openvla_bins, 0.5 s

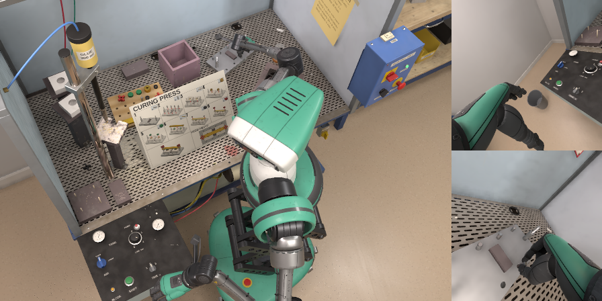R 77 -470 2282, -1 48 88, 37 -81 45, 0, tips 17 35 124, 17 54 125, 7 46 63, -10 43 56, -22 42 51. L -165 435 1487, -4 52 86, 99 -13 12, 96, tips 15 12 123, 21 -106 124, 4 -106 125, -13 -107 122, -28 -104 102. Base. Camera 1758, 4 -52 -86

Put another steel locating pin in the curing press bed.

128 132 135 128 128 128 0 127 121 130 126 135 131 128 128 128 128 128 128 128 128 128 128 128 128 128 128 128 255 128 128 128 128 128 128 128 128 128 128 128 128 128 128 128 128 128 128
